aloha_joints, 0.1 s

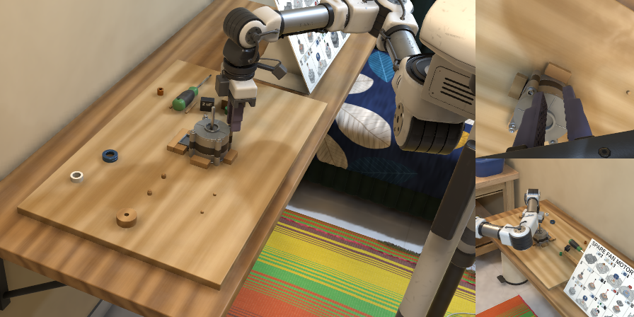R joints 55 96 -83 125 -82 92 16, 628 51 116, 0 0 -100, -81 59 0, 20. Torso joints 621. Base. Camera -33 1008 898, 44 -66 -60, -79 -61 9
[0.967, 1.670, -1.454, 2.180, -1.424, 1.610, 0.276, 0.18, 0.621, 0.000, 0.000, 0.000]

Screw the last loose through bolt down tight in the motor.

[0.996, 1.640, -1.440, 2.120, -1.438, 1.652, -0.274, 0.18, 0.618, 0.000, 0.000, 0.000]
